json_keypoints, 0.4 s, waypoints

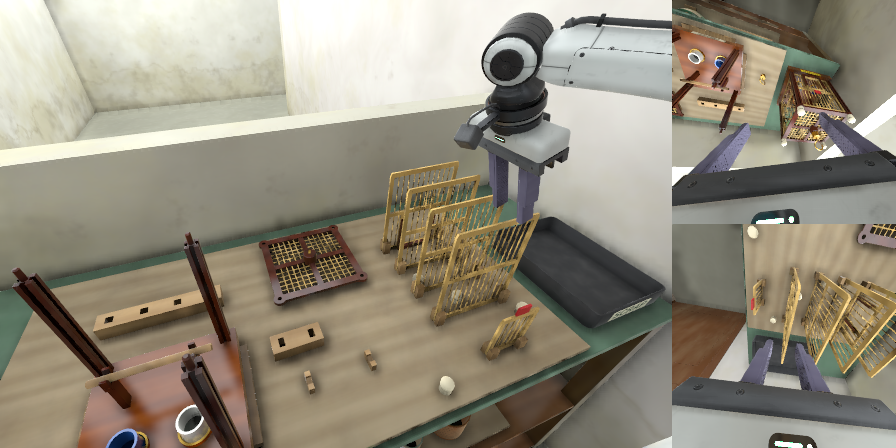R 427 -496 289, -3 -37 -93, 100 -6 -1, 42. L 341 382 430, 47 18 -87, -35 94 0, 128. Base. Head -25 37. Camera 149 -37 588, 72 -34 -60, -42 -91 0
{"right": {"points": [429.9, -451.6, 400.1, 395.8, -494.7, 289.0, 457.2, -498.1, 288.6]}, "left": {"points": [284.6, 361.5, 533.9, 315.3, 451.9, 430.2, 366.7, 313.1, 430.1]}, "base": [0.0, 0.0, 0.000], "head": [-0.434, 0.647]}

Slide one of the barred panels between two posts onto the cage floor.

{"right": {"points": [429.6, -456.4, 398.9, 395.3, -498.9, 287.7, 456.7, -503.5, 287.5]}, "left": {"points": [284.4, 361.9, 533.8, 315.0, 452.3, 430.0, 366.4, 313.5, 429.8]}}
